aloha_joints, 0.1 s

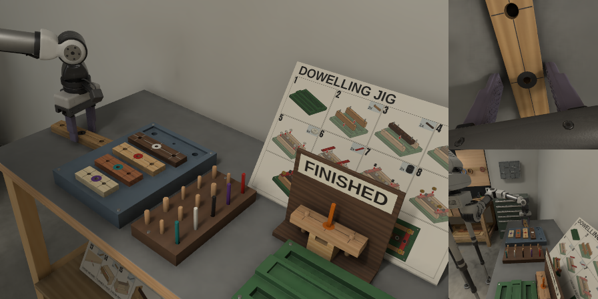R joints -73 108 96 113 75 79 49, 676 127 -7, -1 0 -100, -100 -6 1, 52. Torso joints 580. Base. Camera 44 -669 571, 73 43 -54, 53 -84 5
[-1.266, 1.889, 1.668, 1.965, 1.301, 1.372, 0.858, 0.47, 0.580, 0.000, 0.000, 0.000]

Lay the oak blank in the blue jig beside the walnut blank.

[-1.271, 1.888, 1.669, 1.971, 1.303, 1.370, 0.865, 0.47, 0.580, 0.000, 0.000, 0.000]
